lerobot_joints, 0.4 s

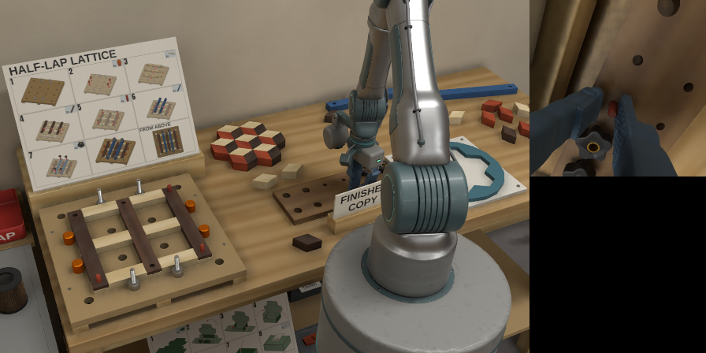R joints 20 43 122 0 15 59, 449 -155 31, 0 0 -100, 98 19 0, 18. Torso joints 298. Base. Camera -657 631 1077, 72 -34 -60, -41 -91 2
{"j1.pos": 20.4, "j2.pos": 43.3, "j3.pos": 121.6, "j4.pos": 0.3, "j5.pos": 14.7, "j6.pos": 58.7, "grip.pos": 20, "t1.pos": 297.9, "forward.pos": 0.0, "left.pos": 0.0, "turn_left.pos": 0.0}

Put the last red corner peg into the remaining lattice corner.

{"j1.pos": 20.4, "j2.pos": 43.4, "j3.pos": 121.6, "j4.pos": 0.4, "j5.pos": 14.8, "j6.pos": 58.5, "grip.pos": 9, "t1.pos": 297.9, "forward.pos": 0.0, "left.pos": 0.0, "turn_left.pos": 0.0}
